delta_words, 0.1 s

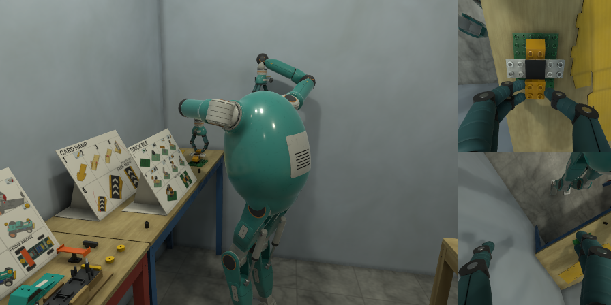R 196 188 2001, -1 100 -1, -65 -1 -76, 126, tips 0 -75 146, 12 74 147, -12 74 147. L -172 488 1913, 1 100 0, -96 1 29, 29, tips 0 24 146, 12 -23 147, -12 -22 147. Base. Camera 568, 0 26 97, 100 -2 0

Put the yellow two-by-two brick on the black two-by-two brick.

R right 0 L down 1 open 6t500502500i500496499m500496499 B500500500
